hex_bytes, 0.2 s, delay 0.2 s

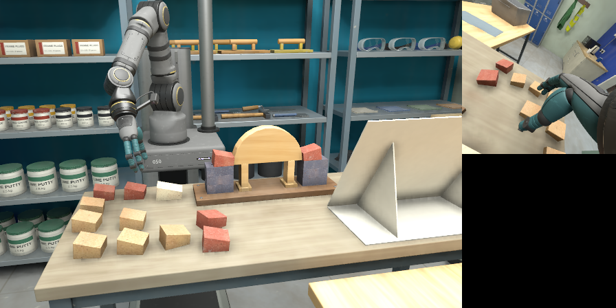R -221 275 829, 26 97 2, 7 0 -100, 70, tips 13 -3 105, 18 81 106, 3 80 105. Base. Camera 423, 0 30 95, 100 1 0

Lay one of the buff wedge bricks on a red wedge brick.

5B78B281C7E08858311F7800800800800800800800800800800800800
